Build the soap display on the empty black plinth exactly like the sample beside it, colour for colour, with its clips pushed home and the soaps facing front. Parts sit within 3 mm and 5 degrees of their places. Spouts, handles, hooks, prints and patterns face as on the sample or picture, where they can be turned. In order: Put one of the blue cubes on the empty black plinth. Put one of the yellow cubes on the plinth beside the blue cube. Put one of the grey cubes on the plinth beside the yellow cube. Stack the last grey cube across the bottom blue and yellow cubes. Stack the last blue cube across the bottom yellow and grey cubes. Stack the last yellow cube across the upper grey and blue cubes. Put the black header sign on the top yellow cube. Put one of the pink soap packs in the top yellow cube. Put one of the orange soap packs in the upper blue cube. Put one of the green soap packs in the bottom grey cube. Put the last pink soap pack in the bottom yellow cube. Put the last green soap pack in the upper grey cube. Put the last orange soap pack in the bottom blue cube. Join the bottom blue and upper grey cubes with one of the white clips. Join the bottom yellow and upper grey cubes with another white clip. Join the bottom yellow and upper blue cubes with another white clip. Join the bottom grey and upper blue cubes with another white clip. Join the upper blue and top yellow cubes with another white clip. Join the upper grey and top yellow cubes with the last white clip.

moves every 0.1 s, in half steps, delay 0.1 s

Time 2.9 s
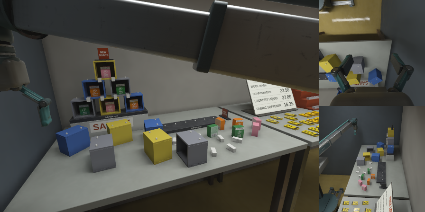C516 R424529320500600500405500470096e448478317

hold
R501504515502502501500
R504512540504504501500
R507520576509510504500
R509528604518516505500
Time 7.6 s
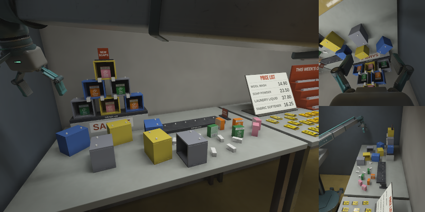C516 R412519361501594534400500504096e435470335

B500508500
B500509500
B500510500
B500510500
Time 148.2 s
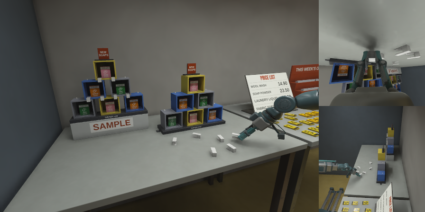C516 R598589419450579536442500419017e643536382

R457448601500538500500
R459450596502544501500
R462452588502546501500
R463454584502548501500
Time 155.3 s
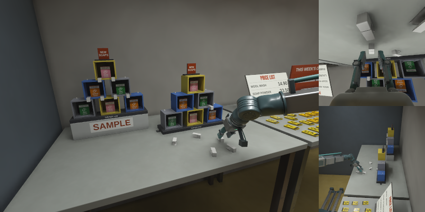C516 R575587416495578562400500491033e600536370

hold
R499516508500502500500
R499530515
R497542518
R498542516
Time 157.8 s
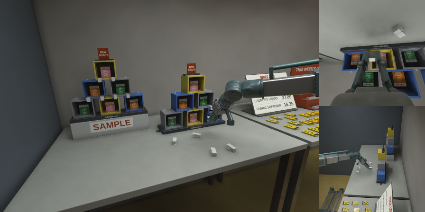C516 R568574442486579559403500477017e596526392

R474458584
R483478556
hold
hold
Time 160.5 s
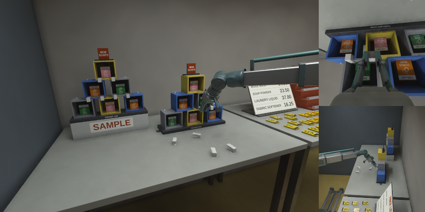C516 R562567461482579558404500471017e591519413

R492502503501522498500
R479502498501562498500
R475502499500570500500
R489502502501530503500
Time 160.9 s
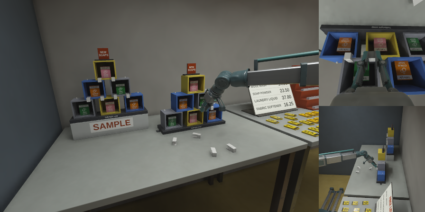C516 R562567462482579558405501469017e591519413

R502502505499484502500
R510502508499466502500
R508502507500474500500
hold
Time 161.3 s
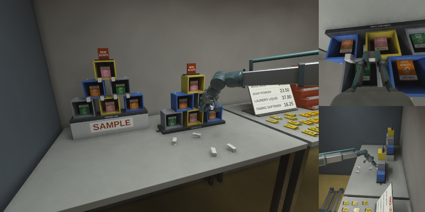C516 R561567462484579559403500475017e589519413

hold
hold
hold
R506502511500472500500
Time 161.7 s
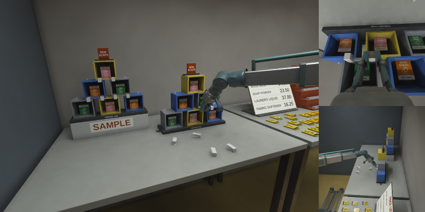C516 R562567462482579558405500470017e591519413

R510502519500454500500
R502502516500478500500
R490502509500524500500
R477502504501562498500
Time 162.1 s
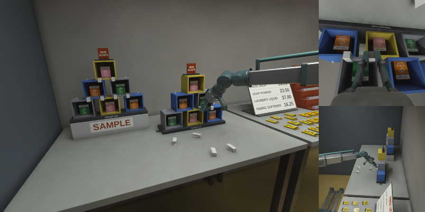C516 R563567464473579555410500457017e597519416

R475502503501570498500
R487502506502530501500
R503502510501482503500
R512502513501450503500
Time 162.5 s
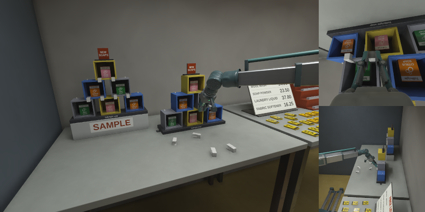C516 R560567464491579560401501484017e584519414

R514502514500448500500
R505502510501478498500
R495502507501510498500
R490502505500530500500
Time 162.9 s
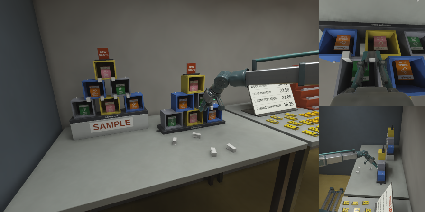C516 R562567465477579556407500462017e594519417

R490502505500530500500
R493502506500514500500
R499502508502496501500
R502502507502490501500
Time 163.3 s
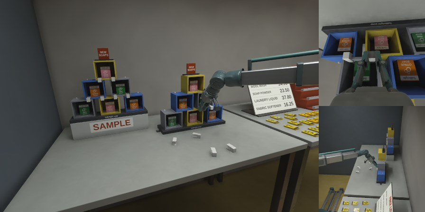C516 R561567465485580559403501474017e588519416

R502502505
R502502501
R501502496
hold
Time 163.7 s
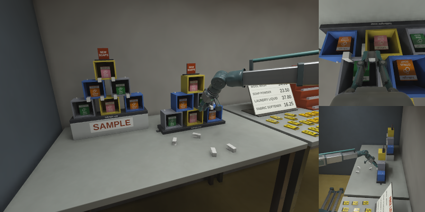C516 R561567465482579558404500470017e590519416

hold
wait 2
R503500499498500499510
hold
hold
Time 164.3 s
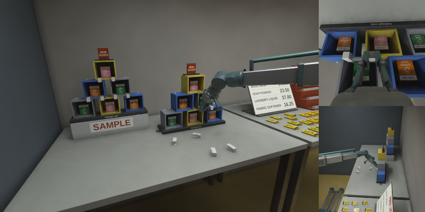C516 R561567464482579559405501470017e590519415

R500500500
hold
hold
hold
hold
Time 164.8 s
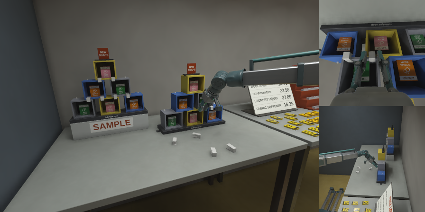C516 R561567464482579558405501470027e590519415

R507492475500496500500
R513492449500490500500
R513514428500470500500
R503544420499448502500
R490568415501430503500
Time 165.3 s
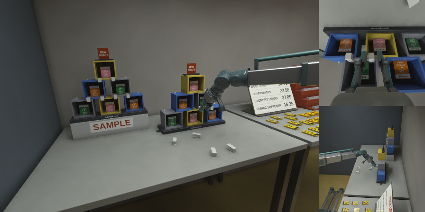C516 R562567458479579557406501465027e594518410

R480574407501422503506
R470568401501420503500
R464562403499422502500
R465556424499436502500
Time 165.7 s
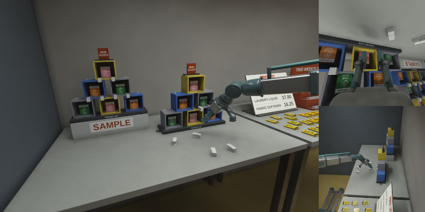C516 R560578443457579544429500430027e603528402

R472550451500452500500
R482534474
R491518490500486500500
R497506497
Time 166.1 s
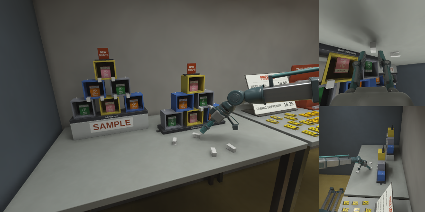C516 R555587433446579529453500412033e604536401

hold
hold
hold
R495514502500502500500
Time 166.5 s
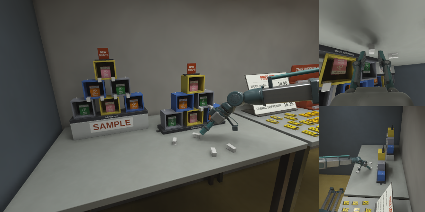C516 R554587432445579528455500411033e605536401

R490530505
R484542507500502500500
R484542507
R490530505
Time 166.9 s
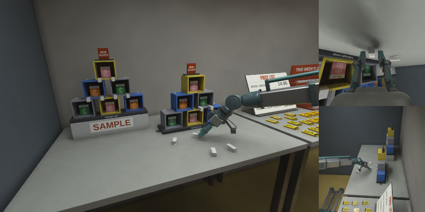C516 R553592433445579528454500411033e603540402

hold
hold
R500502500500500500476
R500500500
hold
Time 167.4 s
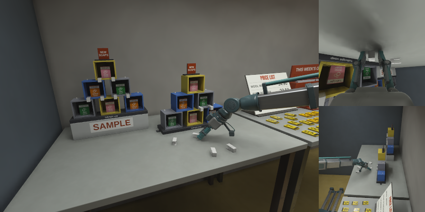C516 R552595434445579528454500411033e602543402

hold
hold
hold
hold
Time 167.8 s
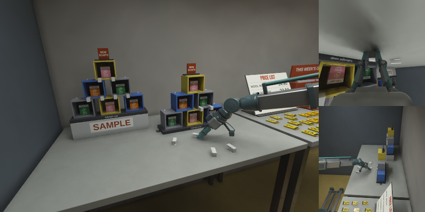C516 R552595434445579528454500411017e602543403

hold
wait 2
R501478503500506500500
R500458506500514500500
R497450518500534500500
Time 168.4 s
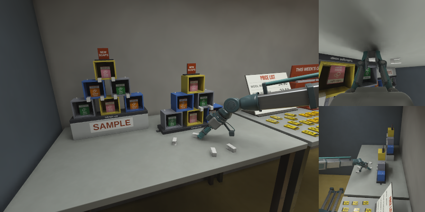C516 R552594434445579529454500411017e602542402

R494454532500554500500
R489446545500570500500
R483424556500578500500
R479404554502580501500
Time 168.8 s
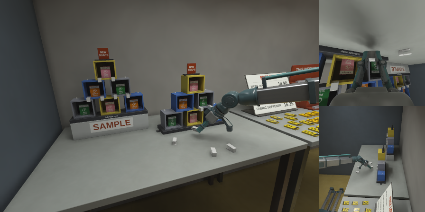C516 R551586438454579541433500426017e597535400

R480398552502578501500
R482418547502562501500
R485442544502544501500
R490470531502524501500
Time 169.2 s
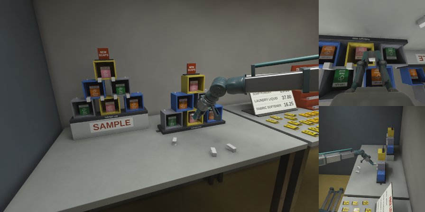C516 R548571447476579556408500460017e582522401

R495488518500512500500
hold
hold
hold
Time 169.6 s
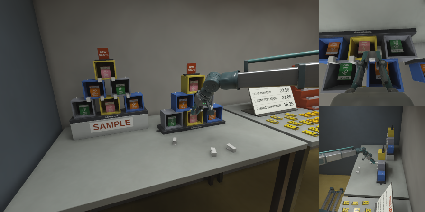C516 R547567451482579559404500471017e578519403

R496500511
R494500521502498501500
R490500531
R490500531
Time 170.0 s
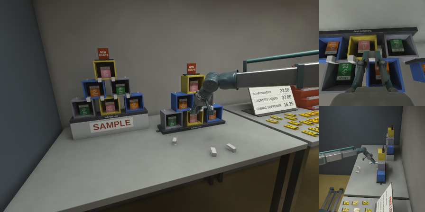C516 R546567453482579559404500470017e577519405

R493500523
hold
hold
hold
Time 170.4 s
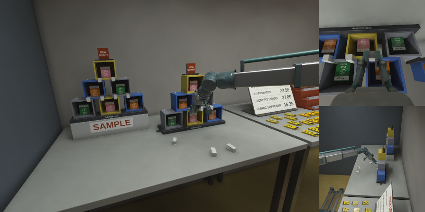C516 R545567455481579559405500470017e576519408

hold
R506504511500472500500
R511504517500454500500
R504504512500478500500
R491504507500524500500
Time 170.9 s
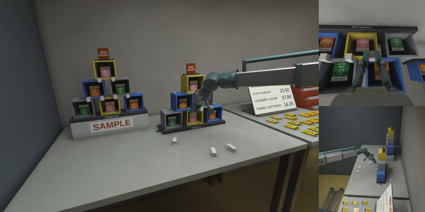C516 R546567456475579556409500459017e581519410

R478504500501562498500
R474502501500570500500
R486502503500530500500
R503502508499478502500
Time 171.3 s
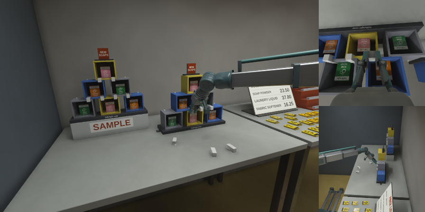C516 R544567456488579560402501479017e572519408

R517502513499438502500
R520502514502430501500
R507502509502472501500
R493502502501522498500
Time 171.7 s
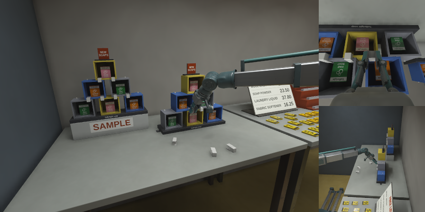C516 R546567457475579556409499460017e580519411

R479502498501562498500
R475502497500570500500
R489502502502530501500
R502502505501482503500
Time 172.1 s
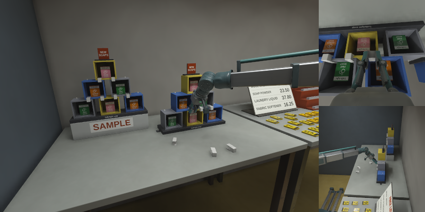C516 R544567457488579560402501479017e571519409

R510502506499466502500
R509502505500474500500
R503502503
hold
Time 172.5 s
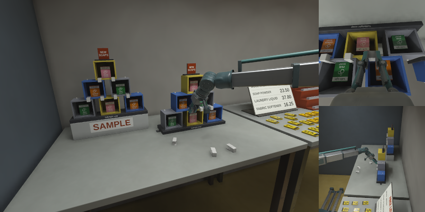C516 R545567458481579559404499471017e575519410

R499502502500500500500
hold
R502502507500486500500
R507502516500460500500
